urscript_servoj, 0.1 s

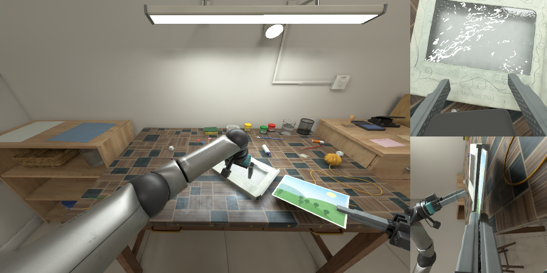R joints -3 72 -21 55 -9 79 -27, 360 -422 66, 60 78 -20, -15 -14 -98, 0. L joints 64 -6 -62 62 42 -79 26, 530 -138 62, 36 -22 -91, -52 -85 0, 80. Torso joints 145. Camera 101 1 480, 87 1 -50, 1 -100 0
servoj([-0.0609, 1.2568, -0.3616, 0.9617, -0.1564, 1.3814, -0.4633]) # right
rq_move(254) # right
servoj([1.1192, -0.1003, -1.0901, 1.0774, 0.7286, -1.3711, 0.4486]) # left
rq_move(0) # left
set_torso([0.145])

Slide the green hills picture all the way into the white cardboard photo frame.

servoj([-0.0570, 1.2648, -0.3706, 0.9847, -0.1746, 1.3431, -0.4587]) # right
rq_move(255) # right
servoj([1.1120, -0.1014, -1.0929, 1.0706, 0.7238, -1.3604, 0.4464]) # left
